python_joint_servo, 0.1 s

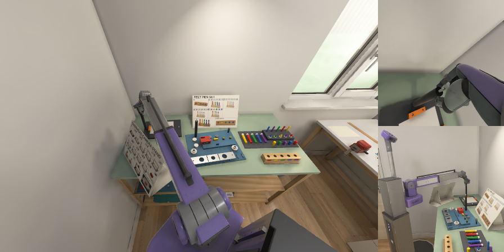R joints 21 93 262 15 -59 -26, 852 -254 1022, 0 0 -100, 100 1 0, 1, tips 12 32 122, 20 63 123, 7 34 82, -8 30 75, -17 31 65. Torso joints 683. Base. Head -49 44. Camera 12 108 1667, 48 -54 -69, -75 -66 0
arm.servo_j([0.374, 1.625, 0.262, 0.270, -1.028, -0.447])
arm.gripper.move(0.001)
arm.move_thumb(0.012, 0.032, 0.122)
arm.move_index(0.020, 0.063, 0.123)
arm.move_middle(0.007, 0.034, 0.082)
arm.move_ring(-0.008, 0.030, 0.075)
arm.move_little(-0.017, 0.031, 0.065)
torso.move(0.683)
base.move(0.000, 0.000, 0.000)
head.move(-0.847, 0.759)

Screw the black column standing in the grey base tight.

arm.servo_j([0.373, 1.625, 0.262, 0.269, -1.029, -0.446])
arm.gripper.move(0.000)
arm.move_thumb(0.020, 0.047, 0.116)
arm.move_index(0.018, 0.048, 0.119)
arm.move_middle(0.007, 0.034, 0.081)
arm.move_little(-0.017, 0.031, 0.064)
